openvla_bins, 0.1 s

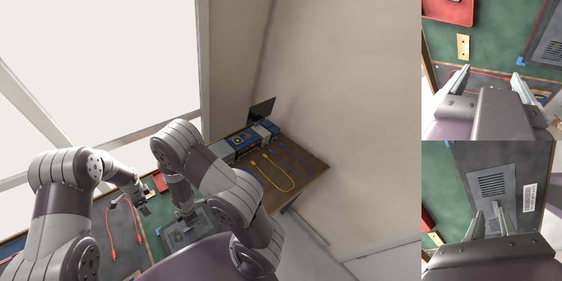R -95 346 704, 0 70 71, 55 60 -59, 33. L -305 288 735, 0 70 71, 55 60 -59, 94. Base. Camera 1644, 0 -71 -71

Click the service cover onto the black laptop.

128 128 128 128 128 128 127 128 128 128 128 128 128 255 128 128 128
